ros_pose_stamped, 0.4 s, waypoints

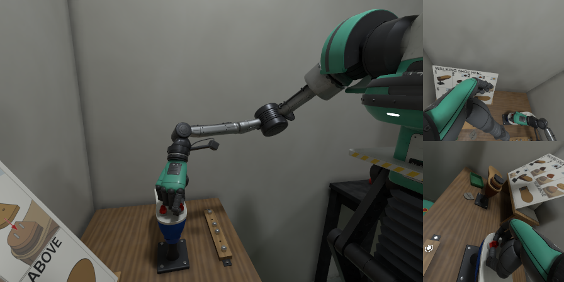R 480 -246 169, -1 -2 -100, 31 95 -2, 4, tips 18 33 106, 18 61 108, 7 43 65, -9 41 57, -21 41 53. L 498 31 645, -4 -73 -68, -93 -22 29, 96, tips 15 12 123, 21 -106 124, 4 -106 125, -13 -107 122, -28 -104 102. Base. Camera 514 261 494, -23 -94 -24, -97 23 2
right_pose: {position: {x: 0.4795, y: -0.2461, z: 0.1691}, orientation: {x: -0.159, y: -0.987, z: 0.010, w: 0.004}}
right_gripper: {position: 0.0044}
right_thumb: {thumb_x: 0.0176, thumb_y: 0.0328, thumb_z: 0.1057}
right_index: {index_x: 0.0180, index_y: 0.0610, index_z: 0.1079}
right_middle: {middle_x: 0.0066, middle_y: 0.0435, middle_z: 0.0648}
right_ring: {ring_x: -0.0094, ring_y: 0.0407, ring_z: 0.0572}
right_little: {little_x: -0.0213, little_y: 0.0406, little_z: 0.0527}
left_pose: {position: {x: 0.4981, y: 0.0307, z: 0.6454}, orientation: {x: 0.753, y: -0.521, z: 0.211, w: 0.341}}
left_gripper: {position: 0.0960}
left_thumb: {thumb_x: 0.0150, thumb_y: 0.0120, thumb_z: 0.1231}
left_index: {index_x: 0.0211, index_y: -0.1056, index_z: 0.1242}
left_middle: {middle_x: 0.0039, middle_y: -0.1062, middle_z: 0.1253}
left_ring: {ring_x: -0.0126, ring_y: -0.1069, ring_z: 0.1215}
left_little: {little_x: -0.0281, little_y: -0.1044, little_z: 0.1022}
base: {forward: 0.0000, left: 0.0000, turn_left: 0.000}

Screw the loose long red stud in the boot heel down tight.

right_pose: {position: {x: 0.4771, y: -0.2476, z: 0.1691}, orientation: {x: -0.518, y: -0.855, z: 0.002, w: 0.002}}
right_gripper: {position: 0.0000}
right_thumb: {thumb_x: 0.0177, thumb_y: 0.0384, thumb_z: 0.1032}
right_index: {index_x: 0.0197, index_y: 0.0540, index_z: 0.1039}
right_middle: {middle_x: 0.0066, middle_y: 0.0446, middle_z: 0.0626}
right_ring: {ring_x: -0.0100, ring_y: 0.0413, ring_z: 0.0564}
right_little: {little_x: -0.0213, little_y: 0.0415, little_z: 0.0514}
left_pose: {position: {x: 0.4987, y: 0.0298, z: 0.6455}, orientation: {x: 0.754, y: -0.521, z: 0.210, w: 0.340}}
base: {forward: 0.0003, left: -0.0001, turn_left: 0.000}
